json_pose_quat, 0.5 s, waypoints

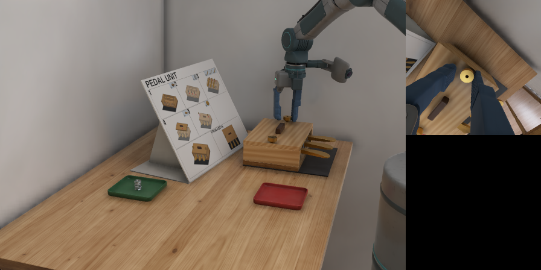R 532 491 96, 0 0 -100, 43 -90 0, 36. Base. Camera -1160 124 561, 89 35 -30, 38 -93 2
{"arm": {"position": [0.532, 0.491, 0.096], "rotation": [0.001, -0.975, -0.221, 0.000], "gripper": 0.036}, "base": [0.000, 0.000, 0.000]}

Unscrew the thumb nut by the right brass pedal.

{"arm": {"position": [0.520, 0.489, 0.098], "rotation": [0.000, -0.975, 0.224, -0.001]}}
